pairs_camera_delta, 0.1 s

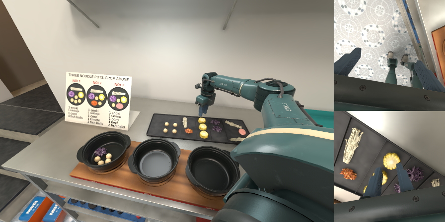R 209 11 771, -1 81 59, 79 -36 50, 29. L -499 158 267, 0 82 57, 79 -35 51, 110. Base. Head -38 35. Camera 524, 0 -82 -57

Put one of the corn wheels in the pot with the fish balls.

R: position x=+3 y=+11 z=+11 grip=+18 | base forward=+0 left=+0 turn_left=+0.0
